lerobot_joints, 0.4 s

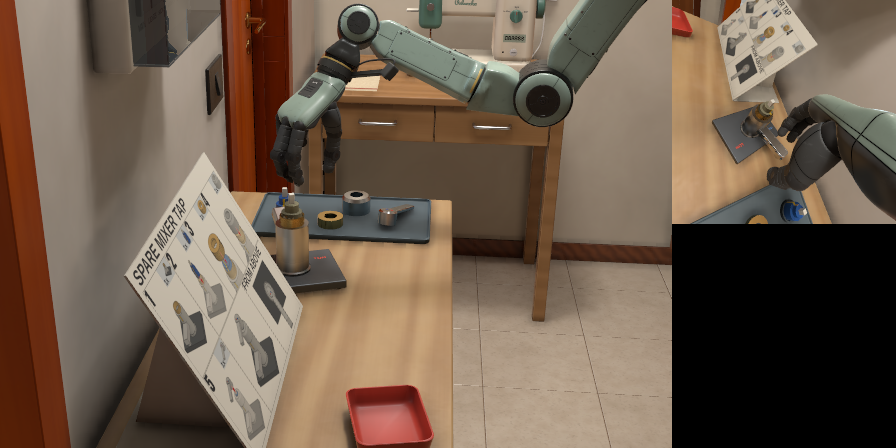R joints -14 23 91 27 -89 -45, 619 247 161, 0 -1 -100, 42 91 -1, 56, tips 19 18 149, 31 94 150, 9 94 150, -13 49 79. Torso joints 785. Base. Camera -116 1730 790, 38 -83 -41, -91 -42 0
{"j1.pos": -14.3, "j2.pos": 22.9, "j3.pos": 90.6, "j4.pos": 27.4, "j5.pos": -88.5, "j6.pos": -45.1, "grip.pos": 49, "thumb_x.pos": 19.2, "thumb_y.pos": 18.4, "thumb_z.pos": 148.5, "index_x.pos": 31.2, "index_y.pos": 93.5, "index_z.pos": 149.9, "middle_x.pos": 8.5, "middle_y.pos": 94.3, "middle_z.pos": 150.0, "ring_x.pos": -13.2, "ring_y.pos": 48.5, "ring_z.pos": 79.4, "t1.pos": 785.3, "forward.pos": 0.0, "left.pos": 0.0, "turn_left.pos": 0.0}

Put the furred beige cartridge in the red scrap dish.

{"j1.pos": -24.6, "j2.pos": 26.1, "j3.pos": 91.9, "j4.pos": 20.9, "j5.pos": -87.1, "j6.pos": -31.6, "grip.pos": 49, "thumb_x.pos": 19.4, "thumb_y.pos": 17.9, "thumb_z.pos": 148.5, "index_x.pos": 31.2, "index_y.pos": 94.0, "index_z.pos": 149.9, "middle_x.pos": 8.6, "middle_y.pos": 94.2, "middle_z.pos": 150.0, "ring_x.pos": -13.2, "ring_y.pos": 48.6, "ring_z.pos": 79.6, "t1.pos": 785.3, "forward.pos": 0.2, "left.pos": 0.0, "turn_left.pos": 0.0}
